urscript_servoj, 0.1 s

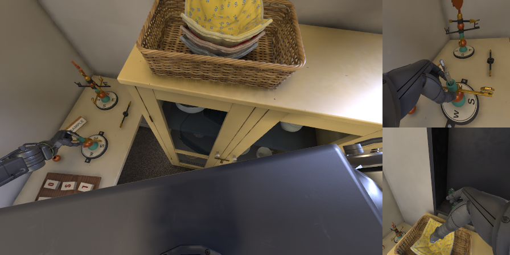R joints 12 131 39 106 -52 59 -108, 396 -188 814, 31 59 -74, 94 -30 16, 81, tips 13 -10 103, 18 89 104, 3 90 105, -11 90 102, -24 88 86. L joints 30 79 -78 92 -4 -10 125, 431 435 116, 15 -37 -92, -92 -40 1, 20, tips 13 -17 105, 13 -62 105, 6 -37 59, -8 -34 52, -18 -33 46. Torso joints 864. Base. Camera 111 -10 751, 41 -8 -91, -19 -98 0
servoj([0.2127, 2.2789, 0.6734, 1.8581, -0.9078, 1.0265, -1.8857]) # right
rq_move(0) # right
set_thumb([0.013, -0.010, 0.103]) # right
set_index([0.018, 0.089, 0.104]) # right
set_middle([0.003, 0.090, 0.105]) # right
set_ring([-0.011, 0.090, 0.102]) # right
set_little([-0.024, 0.088, 0.086]) # right
servoj([0.5238, 1.3830, -1.3695, 1.6087, -0.0698, -0.1714, 2.1756]) # left
rq_move(190) # left
set_thumb([0.013, -0.017, 0.105]) # left
set_index([0.013, -0.062, 0.105]) # left
set_middle([0.006, -0.037, 0.059]) # left
set_ring([-0.008, -0.034, 0.052]) # left
set_little([-0.018, -0.033, 0.046]) # left
set_torso([0.864])
set_base([0.000, 0.000, 0.0000])

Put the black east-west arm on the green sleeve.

servoj([0.2139, 2.2784, 0.6734, 1.8588, -0.9077, 1.0271, -1.8853]) # right
servoj([0.6036, 1.4988, -1.4642, 1.6669, 0.0649, -0.1600, 2.0304]) # left
rq_move(172) # left
set_thumb([0.013, -0.013, 0.104]) # left
set_index([0.013, -0.066, 0.105]) # left
set_middle([0.006, -0.037, 0.061]) # left
set_ring([-0.008, -0.034, 0.055]) # left
set_base([0.000, 0.000, -0.0001])
